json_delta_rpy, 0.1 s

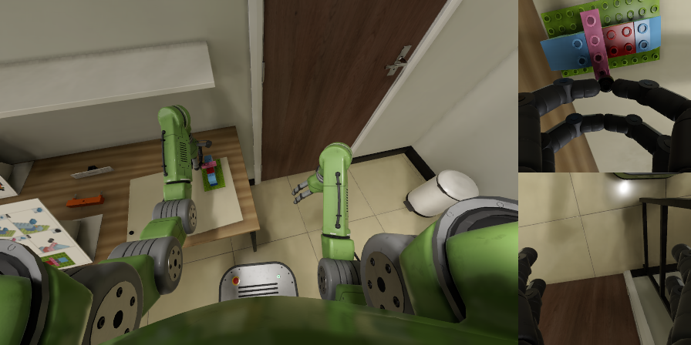R 388 -246 102, 0 0 -100, 0 100 0, 126, tips 18 -74 147, 18 74 147, -18 74 147, -18 -74 147. L 576 222 107, -1 1 -100, -100 3 1, 9, tips 19 13 132, 18 -12 131, -18 -6 130, -18 6 130. Base. Camera 101 -6 784, 52 -5 -86, -9 -100 0

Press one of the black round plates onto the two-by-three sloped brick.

{"right": {"position": {"x": 0.3, "y": -0.2, "z": -0.2}}, "left": {"position": {"x": 4.6, "y": -3.8, "z": -2.8}, "rotation": {"roll": 0.0, "pitch": 0.1, "yaw": 2.5}, "grip": 0.00}}
